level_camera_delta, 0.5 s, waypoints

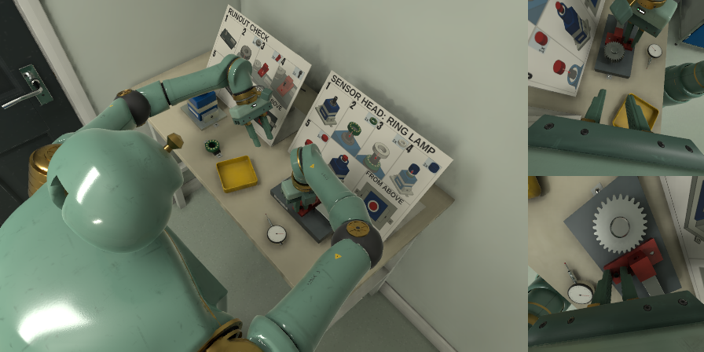R 109 930 561, 1 100 0, 94 -1 34, 16. L 0 834 731, 36 82 -45, -78 0 -63, 35. Base. Camera 1827, 0 81 58, 100 0 0

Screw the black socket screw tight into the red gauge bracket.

R500501500499380500500 L500500500500500500500 B500500500
